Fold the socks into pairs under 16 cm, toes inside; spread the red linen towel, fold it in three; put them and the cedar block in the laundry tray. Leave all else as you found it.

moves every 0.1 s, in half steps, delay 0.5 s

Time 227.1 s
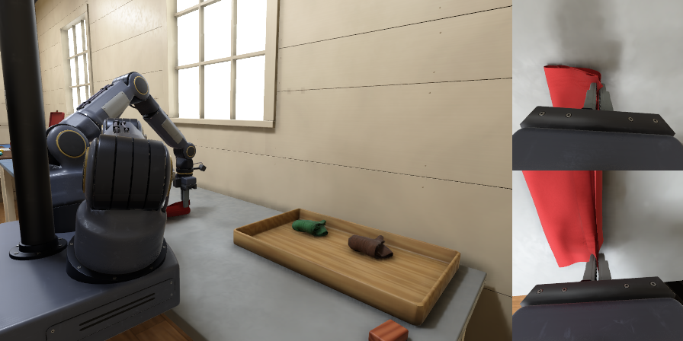C510 R385596510498600503565504424004e418518439 L431596549499600501565502424005e398483501

R597440432498466499500e580412451 L541438470500468500500
R601444431498466499500 L544444465500466500500
R607456431498466501500 L545456461500466500500
R612468434500464500500 L544466457500464500500
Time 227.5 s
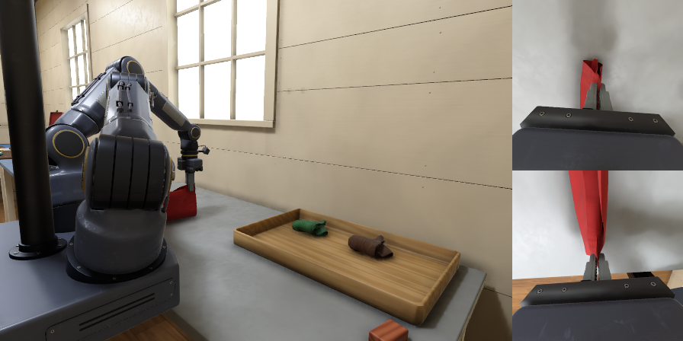C510 R399578501500600501575501433004e427490433 L438578544500600500575500434004e398474494

R617478435499464498500 L545476452500464500500
R619484436499464498500 L546484448500464500500
R620490438499462498500 L543490447500462500500
R618492438500462500500 L543492447499462498500
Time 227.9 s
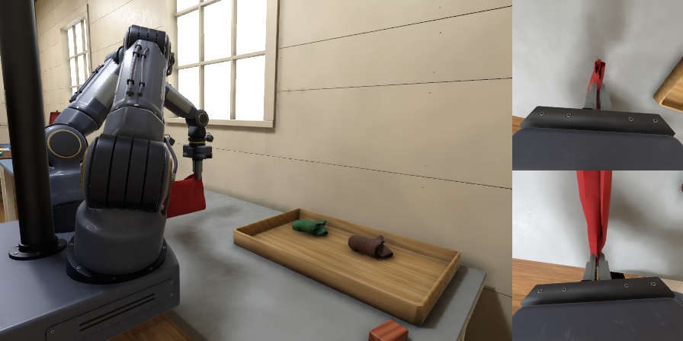C510 R419565487500600500588500453004e443469422 L447565538500600500588500453004e401468487

R622492437500462500500 L545492446499462498500
R621492435498462499500 L547492445500464500500
R618492440499464498500 L547492444500464500500e527498478
R623494441500464500500 L549494439500462500500
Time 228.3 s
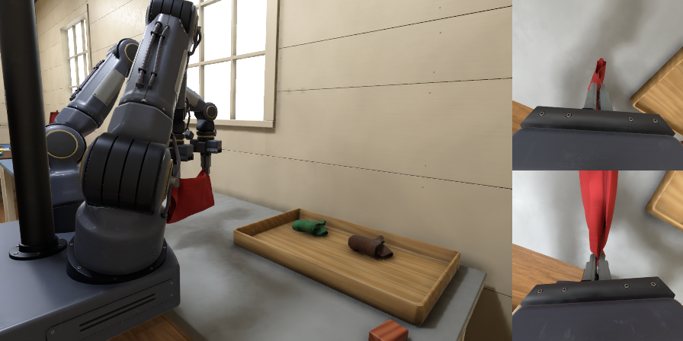C510 R443560474500600501597500477004e460459410 L456560529500600500597500477004e406465481

R619496444500464500500 L552496434500464500500
R624498445499462498500 L555498429500464500500
R625500449499464498500 L558498424500464500500
R625500451499464498500 L561500419500464500500
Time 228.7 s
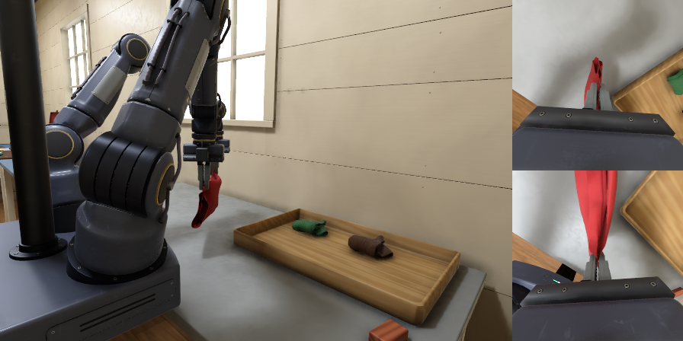C510 R468559462500600500600500504004e476455397 L466559518500600500600500504004e411463476

R625500451500464500500 L563502418500464500500
R625502451500464500500 L563502418499464498500
R622506454499466498500 L560506423499466498500
R621514458499466498500 L563514427499468498500
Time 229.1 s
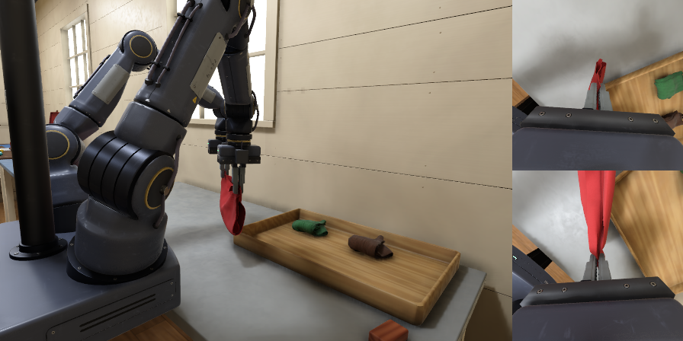C510 R494558450500600500595500530004e487455385 L477558505500600500595500530004e417462469

R610534472499472498500 L563534443500474500500
R600560485500480500500 L567560463500480500500
R590580504502486499500 L567578486500486500500
R579584522501490498500 L565584511499490498500
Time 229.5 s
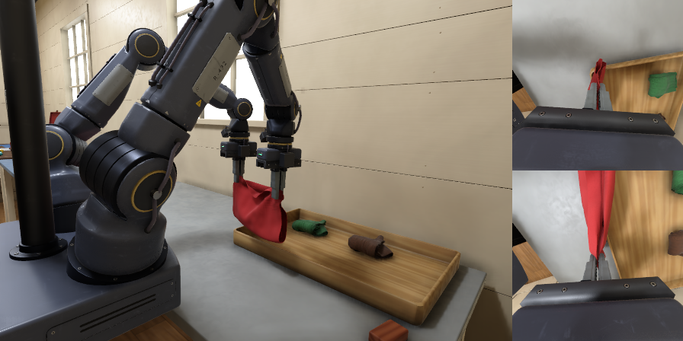C510 R521558440499600500585501553004e496458378 L490559488500600500585500553004e426463460

R567582540 L560584531
R558582552 L557582549
R554578560 L553578558
R549574559 L551574558
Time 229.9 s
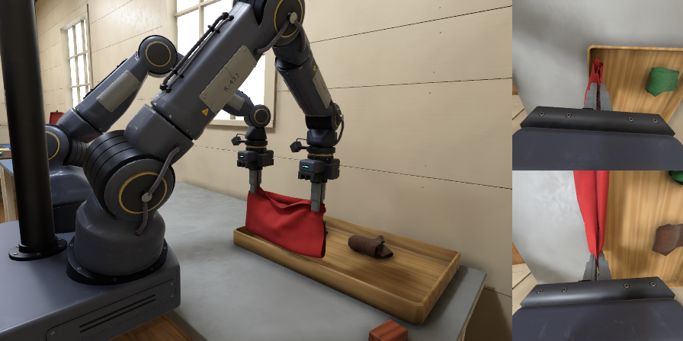C510 R545566433499600500573501569004e507466379 L504566476500600500572500569004e439471453

R547566556 L548568553501500496500
R538554548 L539556545504500491500
R527540536 L528540534505500486500
R517526522 L519524524505500488500
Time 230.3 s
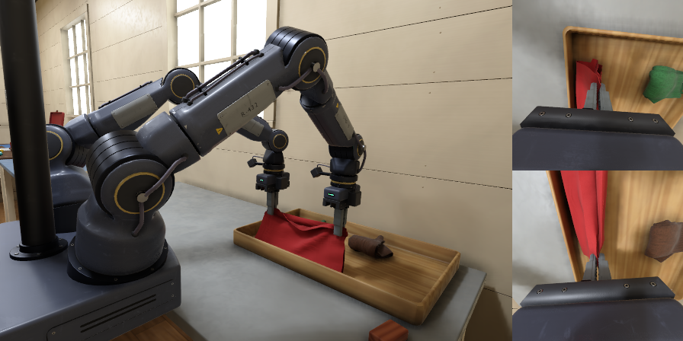C510 R561584440500600500569500572004e519482389 L518584481500600500569500572004e452490457

R508512512 L510510512504500491500
hold
hold
hold
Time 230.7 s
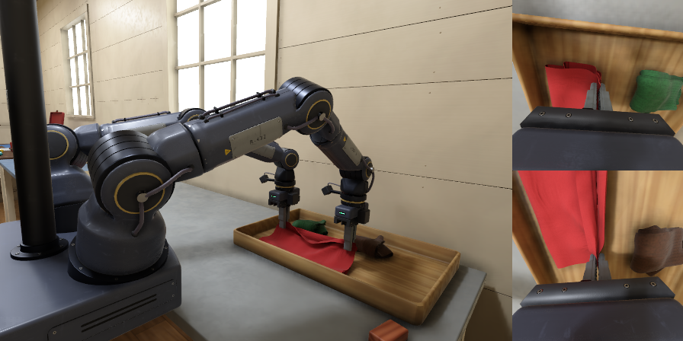C510 R571598451500600500570500572004e524502400 L528598492502600500569498572004e458514463

hold
hold
L496498501
L494498502
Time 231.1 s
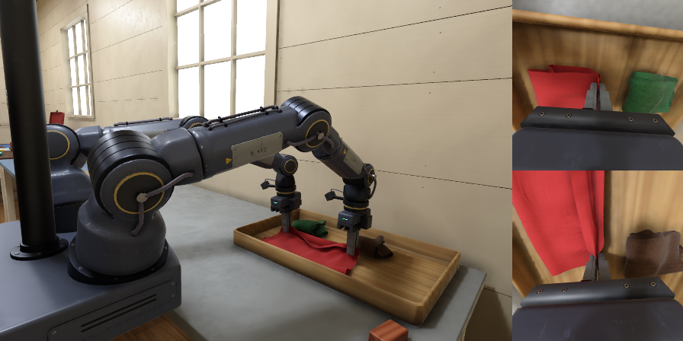C510 R574602454500600500570500572004e525509403 L531602495509600503569492572004e458517464

L492500502
L494498500
hold
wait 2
R498498501500500500514 L498500501500500500514
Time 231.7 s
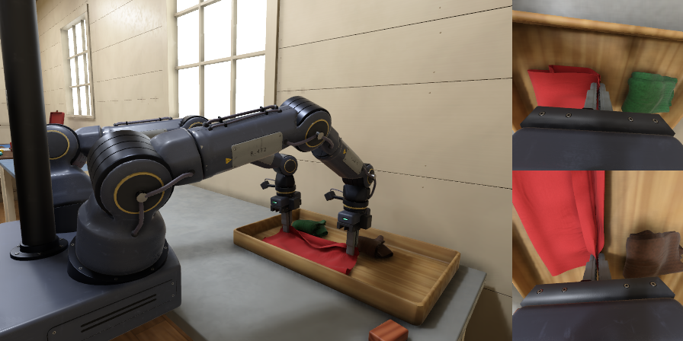C510 R574602454500600500570500572004e525508403 L531602496509600503569492572004e458517464

R501498504500500500528 L501498504501500498528
R504496507 L504498507
R507494511 L505494511502500493500
R510490512 L507492511502500493500
R510486512 L510484512504500491500
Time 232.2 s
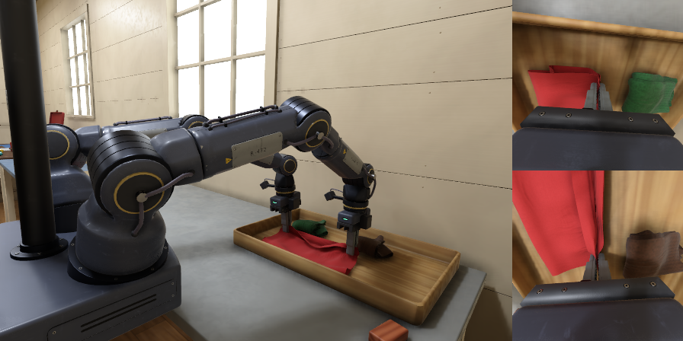C510 R574602454500600500570500572004e525508403 L531602496509600503569492572004e458516464

R510476512 L510478512504500493500
R509464510 L507464511502500493500
R504456505 L502456506501500498500
R496454499 L496454499
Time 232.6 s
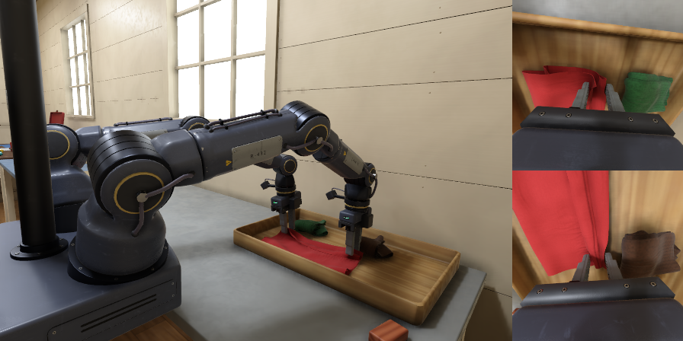C510 R575601456500600500570500572032e524511404 L533602497512599504569489572032e458517465

R492462494 L492462494499500502500
R492474492 L490474492497500505500
R492488494 L493488496
hold
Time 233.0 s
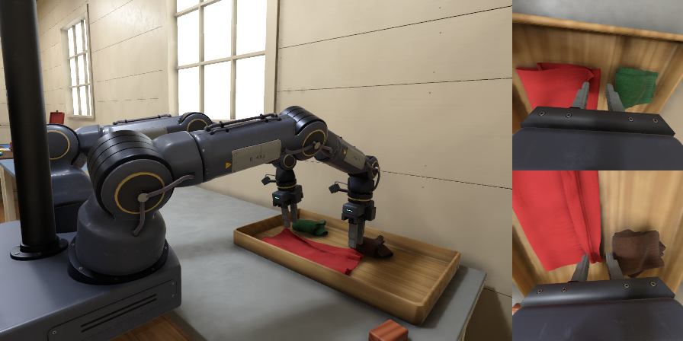C510 R578596459500600500569500572032e524513406 L535596500516598506568484571032e457515465

R496498499
hold
R496498499500500500496 L493500498501500502496
R484508494 L483508490497500511500
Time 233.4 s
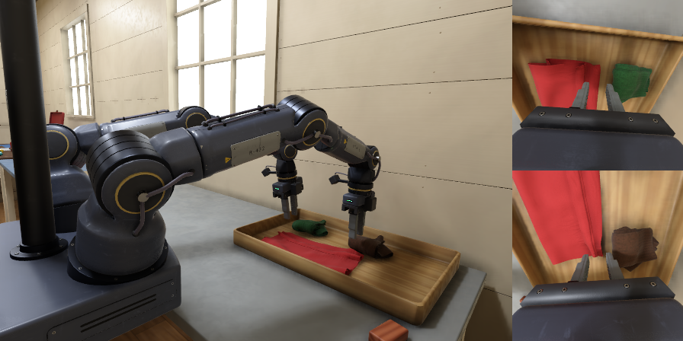C510 R577590458500600500570500572032e523508405 L534589499514599505569487572032e456510465

R472518489501500498486 L470518481493500519486
R462526483503500497500 L460528476496500516500
R453530482503500497500 L452532470
R451532480503500497500 L450530468
R453534482503500497496 L452534470502500499496
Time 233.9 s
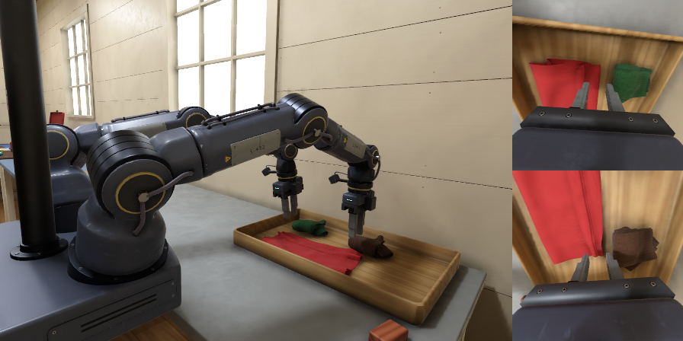C510 R577589458500600500570500572032e523507405 L534590499513599505569487572032e456511465

R460540484503500497500 L460540474
R470542488 L469542479502500499500
R482532495 L481532491
R491520498 L493522496
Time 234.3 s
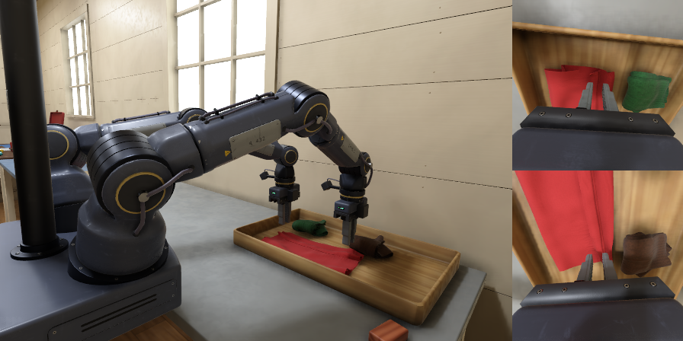C510 R570595455502600502569498572018e523500401 L527595494503600503570496572018e457509463

R498508501
hold
hold
R498498501500500500514 L499500502500500500517
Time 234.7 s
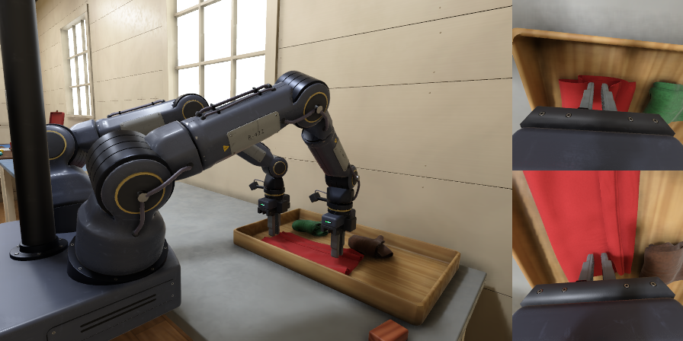C510 R562603451504600504569495572014e522497399 L519604489504600504569495572014e456502461

R501498502500500500528 L501500504498500501533
R504500507498500501500 L506502507
R507500511497500503540 L510502512497500503540
R507498511497500503528 L508500512497500503535
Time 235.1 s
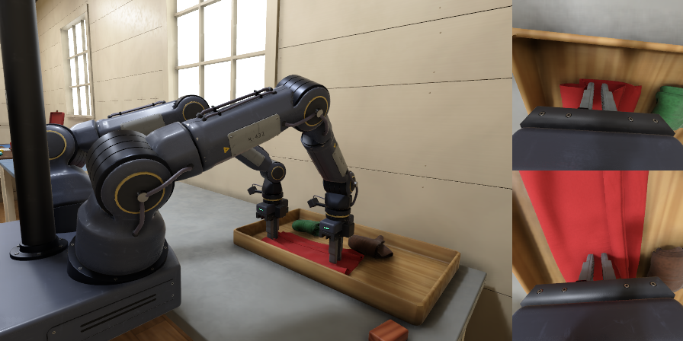C510 R562606451503600504569495572014e523498400 L518606488504600504569495572014e456503460

R509500510498500501527 L508502512499500502537
R507498511 L508500512498500501500
R510498512500500500515 L510500514498498501525
R510500512 L510502514
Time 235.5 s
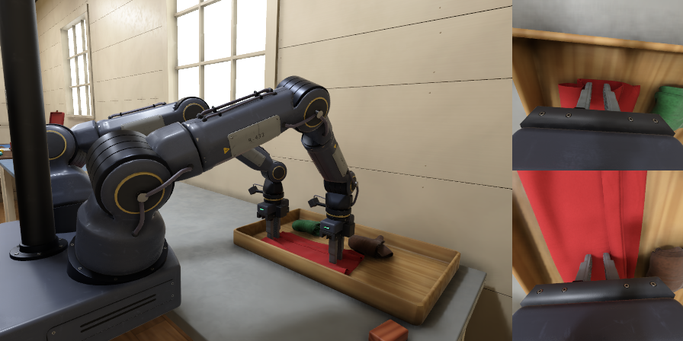C510 R562606452503600503569496572028e523499400 L519606489503600503570495572028e456505461

R509500510 L512500513
R509498510500500500500 L510500514500500500497
R510500512 L510500514
L505500509
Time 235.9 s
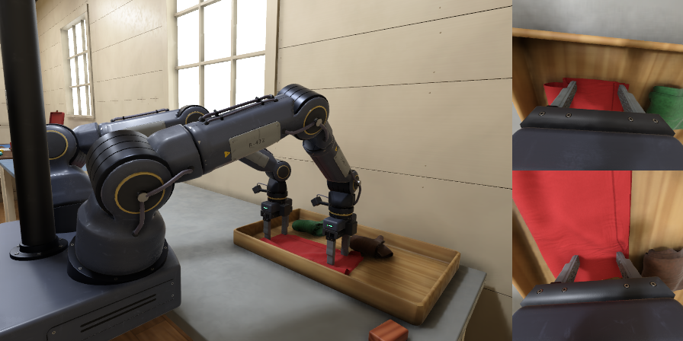C510 R564606454502600502569498572070e523503402 L522606492501600501570498572080e457510463

L501500504502500499490
hold
L498500501501500498509
hold
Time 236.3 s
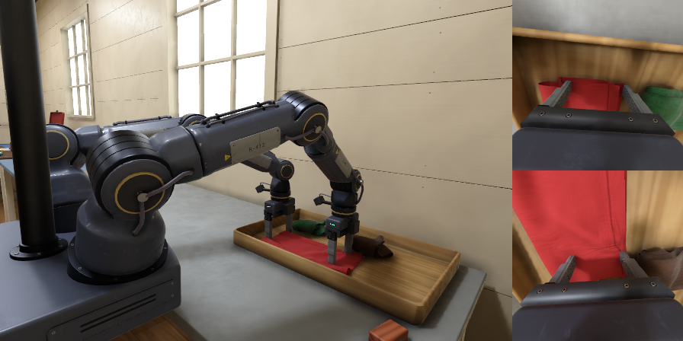C510 R567606456501600501569498572083e523506404 L524606495501600500569499572097e458517465

hold
L496500499
hold
hold
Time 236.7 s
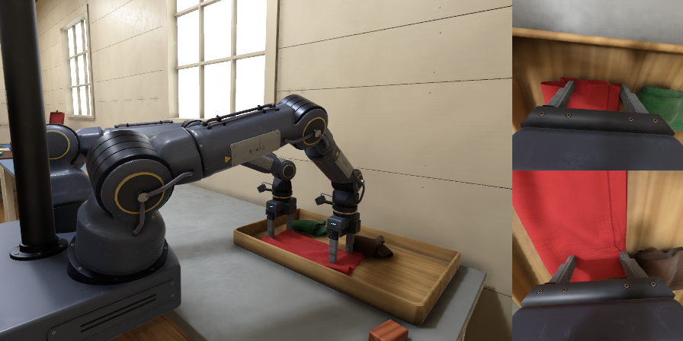C510 R568606457501600501570498572083e523508405 L525606496500600501569499572087e458520465

hold
R498486501 L498486499500500500500
R496468499498500501500 L495470497
R490442494 L492440492500500500500
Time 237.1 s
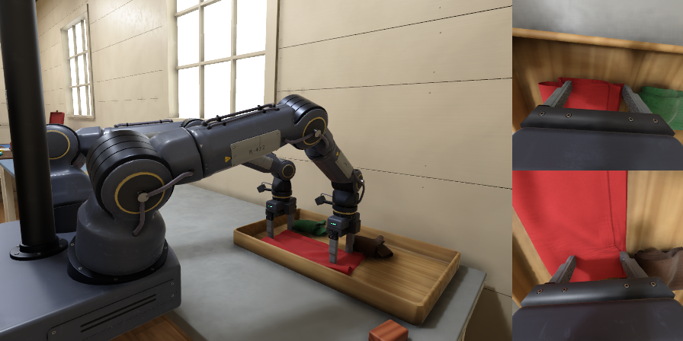C510 R568606457501600501570498572083e523508405 L525606496501600501569499572096e458519465

R486420485498500501500 L482416486498502501500
R479410468500506500500 L467400480498510501500
R475412453501518502500 L455398479500520500505
R481442433501538502500 L441410489501540502500
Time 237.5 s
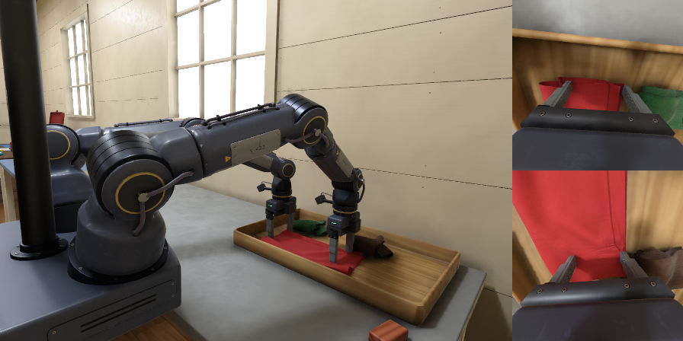C510 R568605457501600501570499572083e523507404 L525605496501600501569499572096e458518465

R494476417498558501497 L430426503501560502509
R501496406498570501500 L425434513500572500500
R502498408500572500500 L425438514500574500512
R502500408500572500500 L429440513500570500500
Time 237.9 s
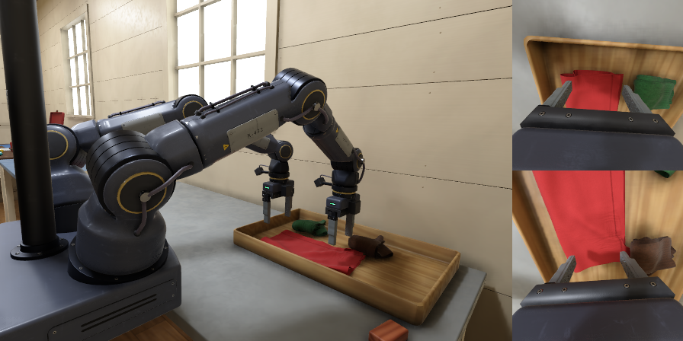C510 R565589453501600500572499570083e521495400 L521588493501600500572500569096e455503464

R501500406498574501500 L433444512500566500500
R501500404498574501500 L442454510501556502500
R501500404500574500496 L453462509501546502500
R502500404500574500500 L469474507501532502500
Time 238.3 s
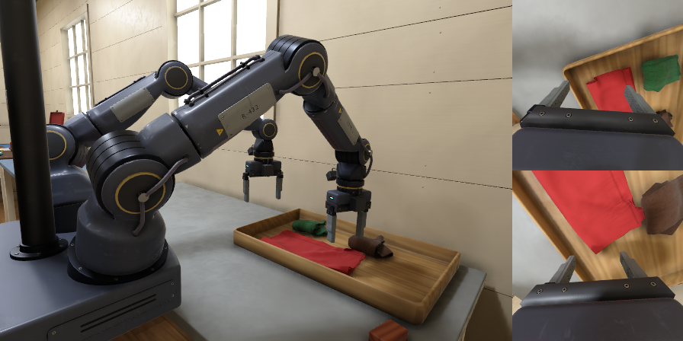C510 R564584436500600500594500534083e518482390 L507572493501600500595499532108e443482464

R503500406500572500500 L480484503498518501500
R502500408500572500500 L490494501498508501500
R501504406500570500500 L494496502500502500500
R499520407500558500500
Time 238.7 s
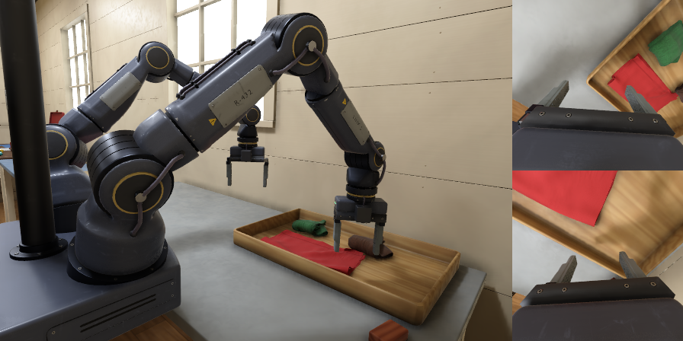C510 R564584416500600500598500481076e516476382 L495562496500600500599500488108e430470468

R500536409498540501500
R498546424498522501500
R498542447
R495524474
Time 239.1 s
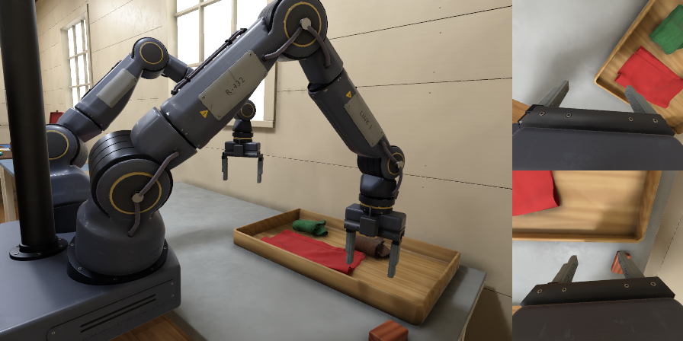C510 R565585396500600501575500434076e514471375 L491559496500600500597500476108e425467469

hold
R498498501
hold
R498500499
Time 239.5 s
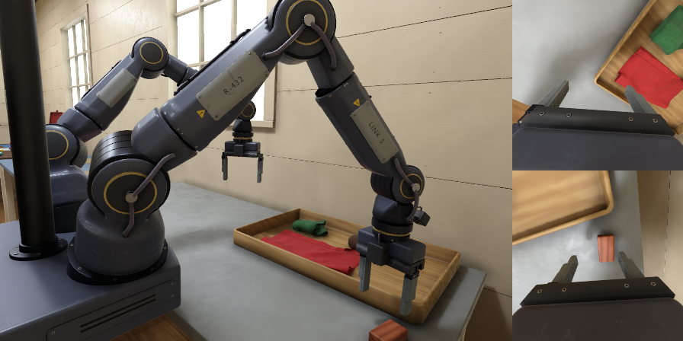C510 R565593379500600500555500417076e516473369 L491559496500600500597500476108e425467469

R498512499
R499528496
R500544494500498500500
R502552491
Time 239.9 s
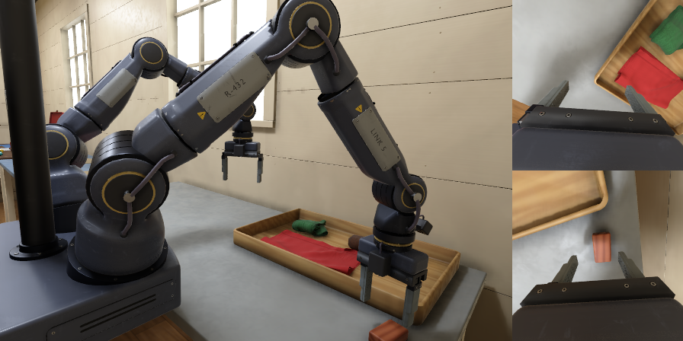C510 R565595377500600500556500417076e517474368 L491559497500600500597500476108e425467469

R502542493
R501528496
R498512499
hold
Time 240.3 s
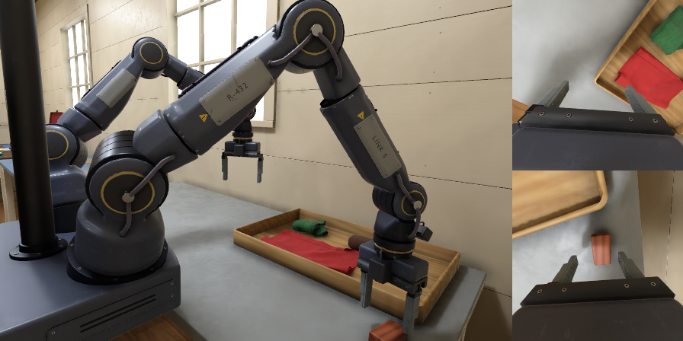C510 R565599376500600500556500417076e519476368 L491559496500600500597500476108e425467469

hold
R498498499500498500460
R498498499500498500460
R498496501500500500460
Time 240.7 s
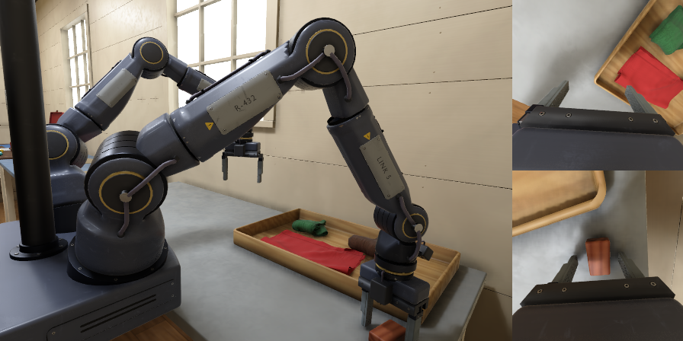C510 R566608375500600500557500418076e524483368 L491559496500600500597500476108e425467469

hold
hold
R498498499499500498460
R498498499499500498470
hold
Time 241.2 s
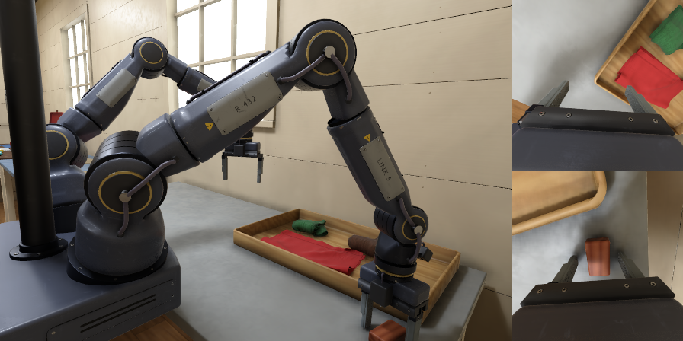C510 R566608375500600500557500418076e524483368 L491559496500600500597500476108e425467469

hold
hold
hold
hold
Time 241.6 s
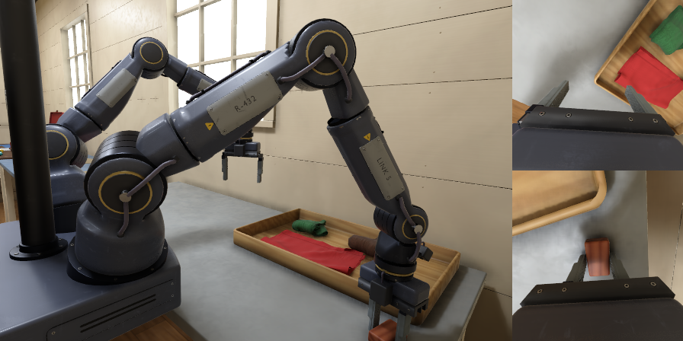C510 R566608375500600500557500418039e524483368 L491559496500600500597500476108e425467469

R498482501
R498460501
R499428502
R501406510500498500500
R512412534500494500500
R525436561501492502500
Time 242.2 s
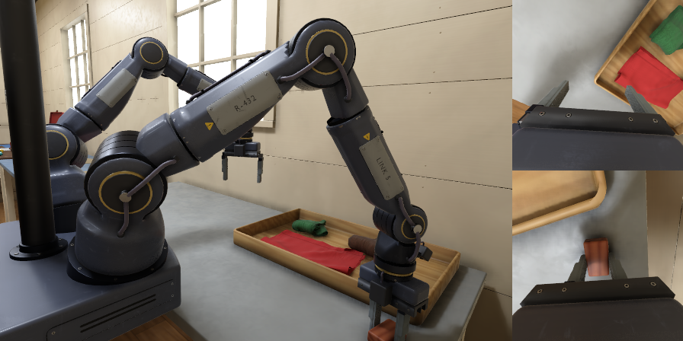C510 R566608375500600500557500418039e524483368 L491559496500600500597500476108e425467469

R539466589501488502500
R547486609500486500500
R546500614499484498500
R545504610501484498500
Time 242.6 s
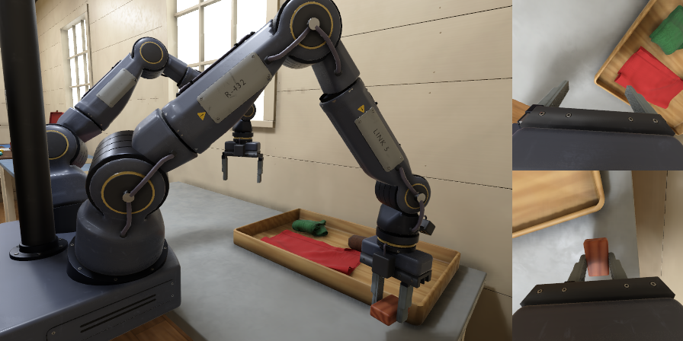C510 R567592377501600500558499418039e518475367 L491559496500600500597500476108e425467469

R541512597502488499500
R536522584502490499500
R526538565
R518546549499496498500
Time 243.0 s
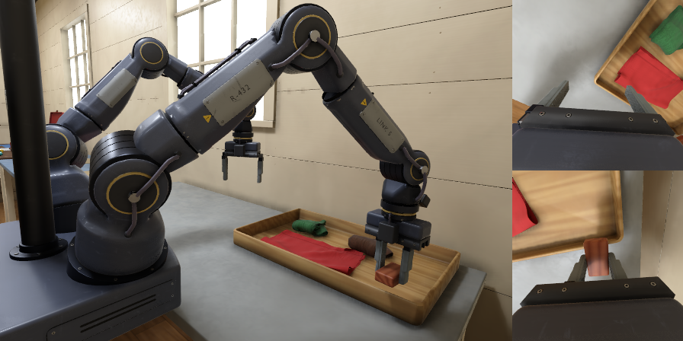C510 R575586396499600500565500424039e518476374 L491559497500600500597500476108e425467469

R513552534
R509552526
R507544517
R504534513
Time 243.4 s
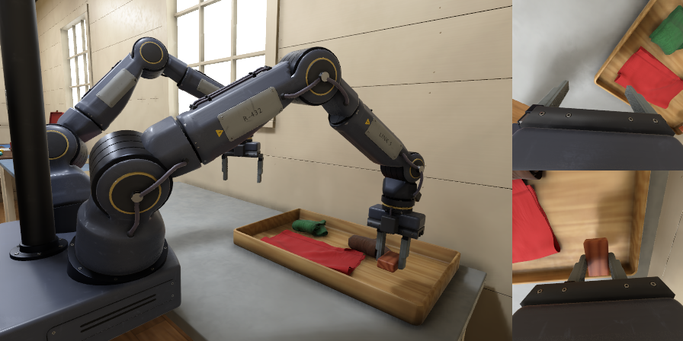C510 R584590415499600500571500430039e523488386 L491559497500600500597500476108e425467469

R502522508
R500514506502500499521
hold
R498498501
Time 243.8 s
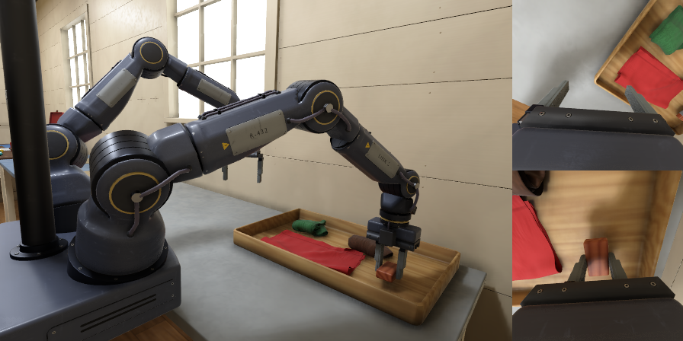C510 R587602423500600500572500431039e527500392 L491559497500600500597500476108e425467469

hold
hold
hold
hold
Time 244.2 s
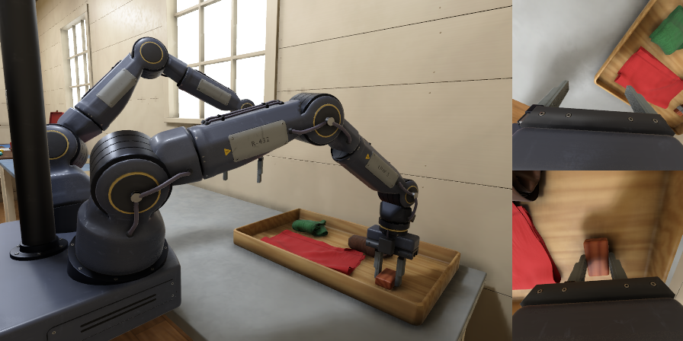C510 R588606424500600500572500431039e528506394 L491559497500600500597500476108e425467469

hold
R498484499
R498468501
R496442501
R493420504498500501509
R487400514
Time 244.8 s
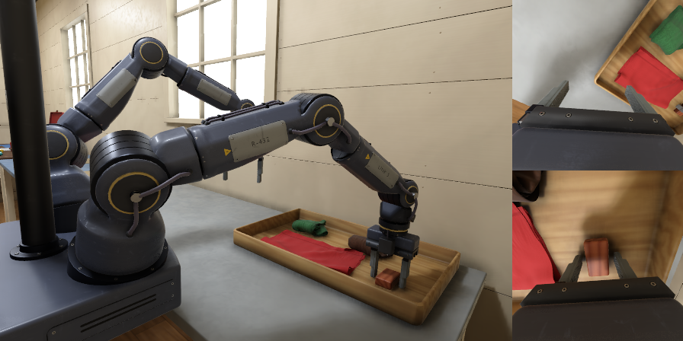C510 R588606424500600500572500431060e528506394 L491559497500600500597500476108e425467469

R477396529500500500525
R465392547
R457394555500500500527
R456396558
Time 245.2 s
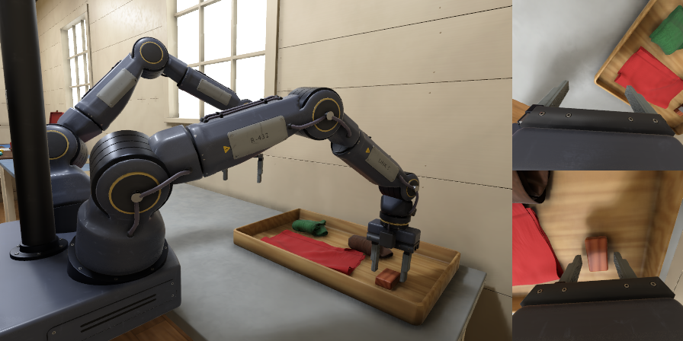C510 R588600425500600500572500431060e527502393 L491559497500600500597500476108e425467469

R459406555500500500509
R465422547
R471438537
R480456524
